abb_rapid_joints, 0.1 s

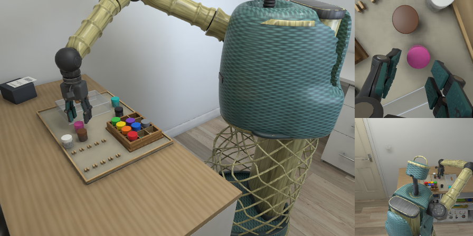R joints 114 13 56 90 116 64 -14, 775 70 74, 1 0 -100, 97 -22 1, 51. Torso joints 559. Base. Camera 494 992 623, -10 -84 -53, -99 11 2
MoveAbsJ [114.3,12.8,55.6,89.6,116.3,64.0,-13.7], vmax, fine, tool0;
g_MoveTo 51.2;
Set_torso [558.9];
Set_base [0.0,0.0,0.0];

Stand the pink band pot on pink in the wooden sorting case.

MoveAbsJ [113.6,12.5,55.3,89.4,115.7,63.3,-13.5], vmax, fine, tool0;
